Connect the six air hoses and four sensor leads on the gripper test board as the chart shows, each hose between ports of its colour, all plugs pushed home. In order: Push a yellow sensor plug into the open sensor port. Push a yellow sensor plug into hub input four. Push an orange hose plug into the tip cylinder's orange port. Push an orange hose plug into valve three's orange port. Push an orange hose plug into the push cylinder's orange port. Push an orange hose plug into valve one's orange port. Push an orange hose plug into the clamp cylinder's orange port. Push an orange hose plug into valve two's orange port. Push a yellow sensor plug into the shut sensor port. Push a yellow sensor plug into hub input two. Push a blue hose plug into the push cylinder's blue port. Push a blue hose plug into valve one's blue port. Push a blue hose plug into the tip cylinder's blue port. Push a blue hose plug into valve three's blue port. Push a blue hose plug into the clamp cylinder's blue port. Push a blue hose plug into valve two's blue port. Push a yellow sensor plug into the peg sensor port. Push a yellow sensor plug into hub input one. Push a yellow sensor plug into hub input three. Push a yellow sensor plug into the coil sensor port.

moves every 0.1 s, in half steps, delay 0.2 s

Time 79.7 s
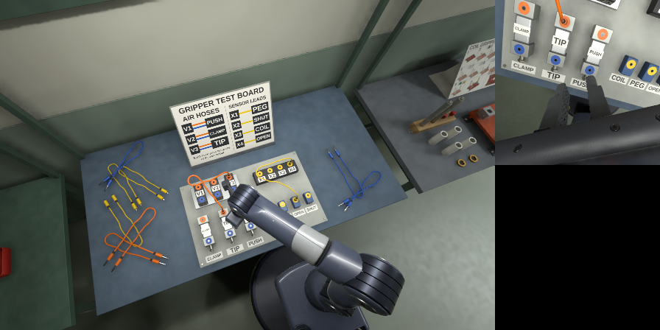C566 R502714295498600503562499578024e570638246

R487498508
R496498503
hold
hold
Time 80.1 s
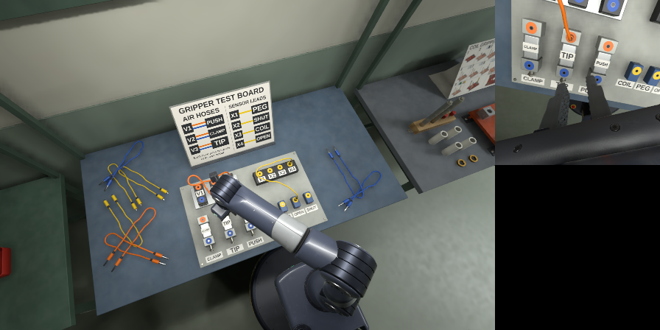C566 R494713300500600501566499575024e562641252

hold
hold
R504500501
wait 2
R502498500
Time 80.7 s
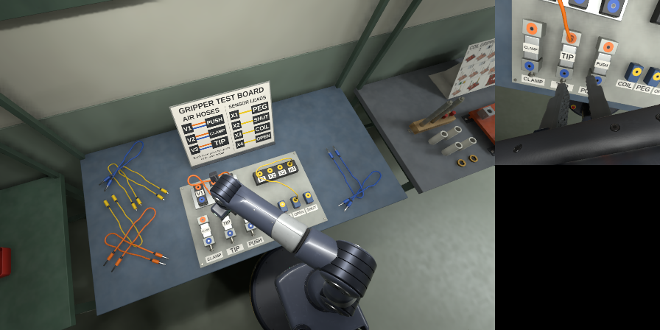C566 R494714300500600501566500575024e562641252

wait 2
B501505500
B502515500
B503526500
B504536500
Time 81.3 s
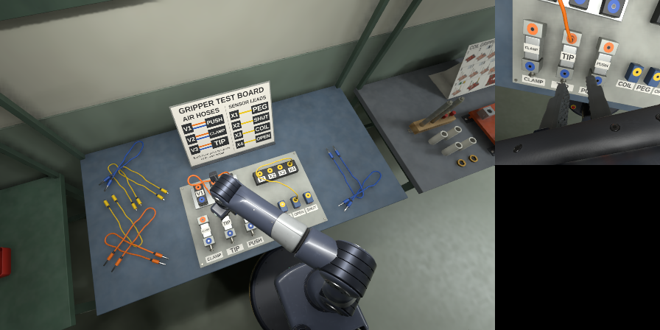C566 R493713300500600501566500575024e561641252

B505544500
B506553500
B506559500
B507563500
